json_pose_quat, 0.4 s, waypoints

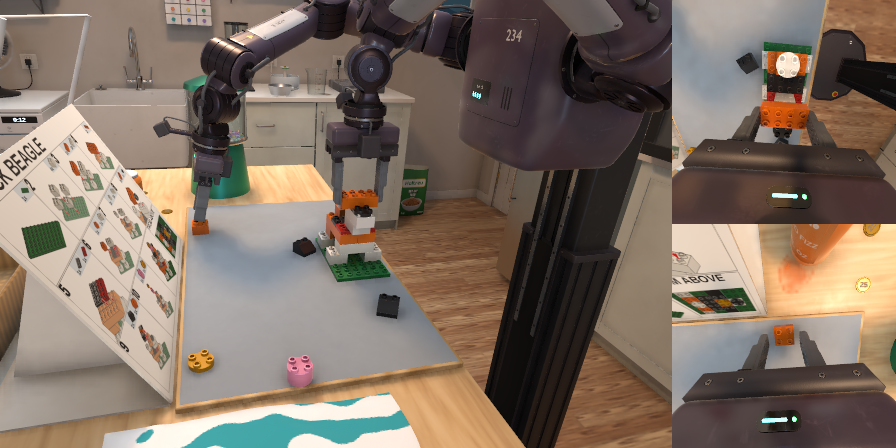R 634 -170 57, 21 0 -98, 2 -100 0, 44. L 369 6 139, 0 0 -100, -100 0 0, 62. Base. Camera 614 698 410, -26 -87 -41, -96 27 5
{"right": {"position": [0.634, -0.170, 0.057], "rotation": [0.001, -0.994, -0.009, -0.105], "gripper": 0.044}, "left": {"position": [0.369, 0.006, 0.139], "rotation": [0.001, -0.706, 0.708, 0.001], "gripper": 0.062}, "base": [0.000, 0.000, 0.000]}

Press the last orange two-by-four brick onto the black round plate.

{"right": {"rotation": [0.000, -0.994, -0.009, -0.105]}, "left": {"position": [0.369, 0.007, 0.132], "rotation": [0.001, -0.707, 0.708, 0.001], "gripper": 0.053}}
